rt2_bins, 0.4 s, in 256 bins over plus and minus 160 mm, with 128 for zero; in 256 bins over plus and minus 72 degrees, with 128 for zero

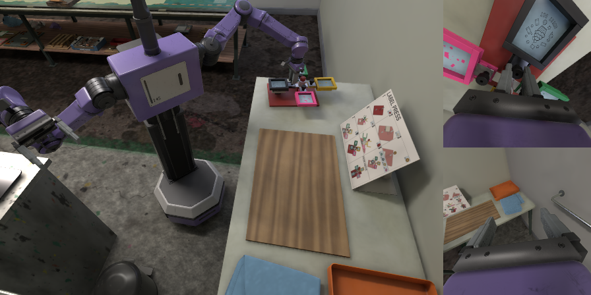R 400 -413 495, 87 34 -36, 37 -93 3, 94. L 189 704 111, -1 0 -100, -97 25 1, 24. Base. Camera 993 -256 986, -55 31 -77, 55 83 -5

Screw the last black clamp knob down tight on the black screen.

0 128 128 128 128 128 128 0 128 128 128 128 128 128 149 128 128 128
